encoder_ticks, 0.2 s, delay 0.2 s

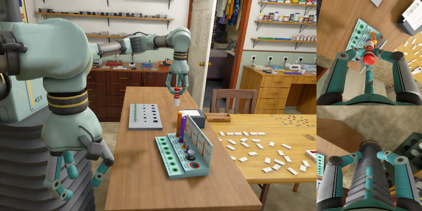R joints 134 62 -123 121 -103 104 1, 391 -322 303, 1 0 -100, -95 -32 -1, 43, tips 0 -29 147, 26 15 147, -25 15 146. L joints 99 54 -87 90 -128 125 76, 519 352 278, 0 0 -100, 13 99 0, 21, tips 0 18 146, 16 -9 146, -16 -10 145. Torso joints 477. Base. Camera 579 -617 592, -14 92 -37, 98 17 4
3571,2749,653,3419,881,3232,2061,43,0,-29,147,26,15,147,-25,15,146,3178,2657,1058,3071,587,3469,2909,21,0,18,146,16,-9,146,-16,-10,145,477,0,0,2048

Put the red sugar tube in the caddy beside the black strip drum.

3572,2750,653,3420,881,3232,2061,43,0,-29,147,26,15,147,-25,15,146,3141,2484,1080,2971,577,3444,2995,7,0,7,140,2,0,139,-2,-1,138,477,0,0,2048
